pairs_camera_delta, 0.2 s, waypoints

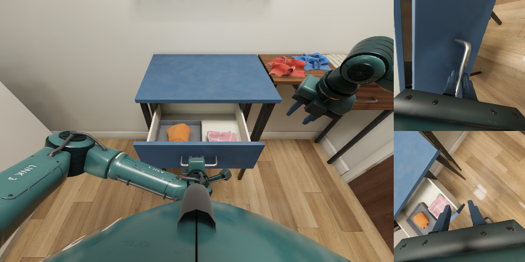R 300 -45 479, 0 37 93, 82 53 -22, 40. L 0 123 589, 0 -14 99, 1 99 14, 13. Base. Head 0 48. Camera 593, 0 -67 -74

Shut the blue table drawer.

R: position x=+0 y=+0 z=+0 | L: position x=+0 y=-1 z=+1 grip=-13 | head pan=+0.0 tilt=-0.1
